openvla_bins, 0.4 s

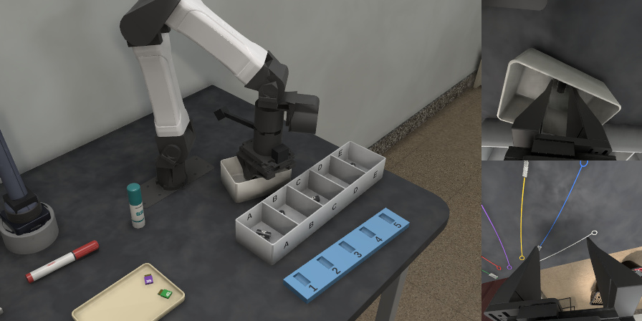R -326 339 582, 4 80 61, 75 -42 51, 75. L 24 25 1171, -2 80 60, 79 -36 50, 28. Camera 1537, 0 -81 -59

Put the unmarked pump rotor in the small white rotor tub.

128 128 128 128 128 128 255 136 92 100 126 134 118 125
